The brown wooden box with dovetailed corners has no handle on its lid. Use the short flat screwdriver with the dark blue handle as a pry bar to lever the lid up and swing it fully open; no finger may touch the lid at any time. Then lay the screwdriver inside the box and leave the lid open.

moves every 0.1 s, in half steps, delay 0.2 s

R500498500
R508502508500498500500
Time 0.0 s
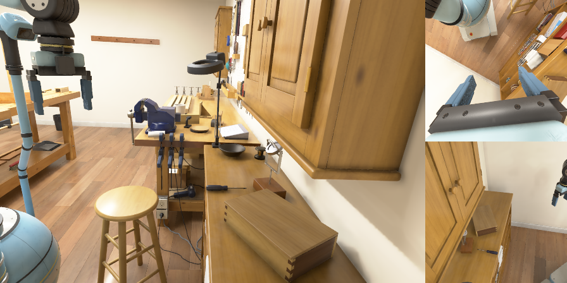C517 R410530393500600500566500575094e300459401

R521512517499494497495
R541524532498490495500
R557536546497484492491
R573546559497480492500
R581552565498478490487
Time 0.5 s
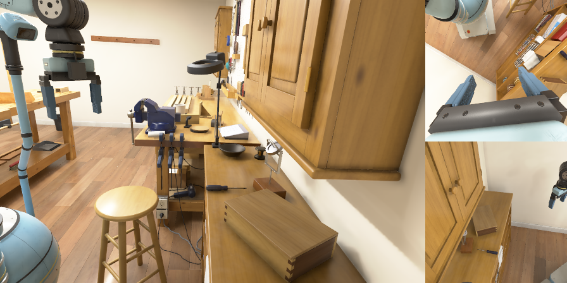C517 R416534397502600499562500578094e304458400

R586554569498478490500
R586554569498478488486
R586554569497476488500
R588554570497476488496
R587554571497476488500
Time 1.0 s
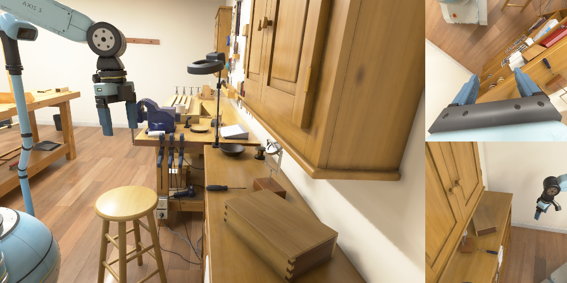C517 R438548415511599497545497589078e324457399

R588556570498476488496
R585554571498476488500
R588554570496478490496
R587554571496478490500
R587554571498476488496
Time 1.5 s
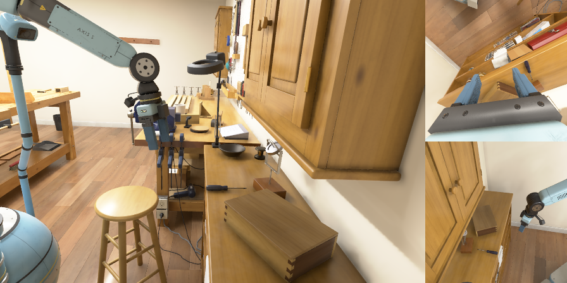C517 R461563433521598498525497597066e350461400

R586554569498476488500
R588554570497476488497
R585556566497478488500
R577560559498480490500
R566564543499486493500
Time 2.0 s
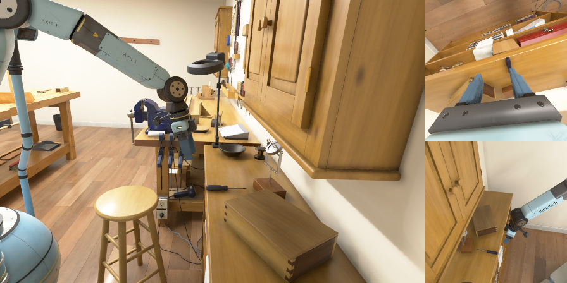C517 R484578451530596500504499600059e375470406

R553568529500490496500
R537560516500494496500
R524548506499498497497
R513528501
hold
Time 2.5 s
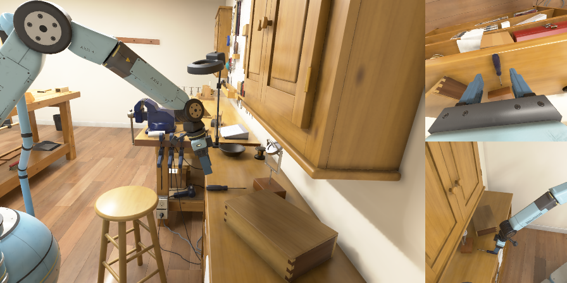C517 R498595460534594502494500600059e394482412

hold
hold
hold
hold
hold
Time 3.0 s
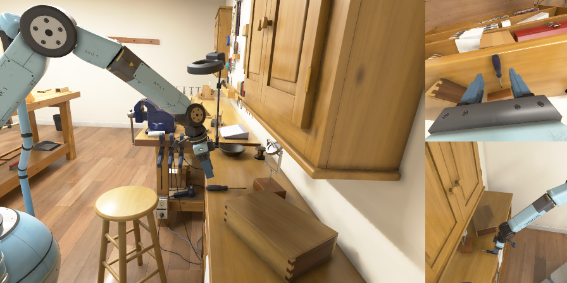C517 R499598460534594502494500600056e396484414

hold
hold
R497496501
hold
hold
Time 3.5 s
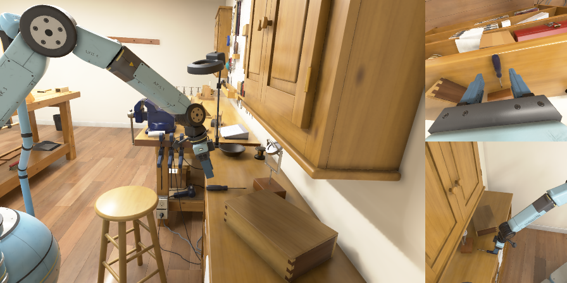C517 R499598460534594502494500600056e396484414

hold
R506512500500500500497
R512528503
R518544503
R522548505501500498489
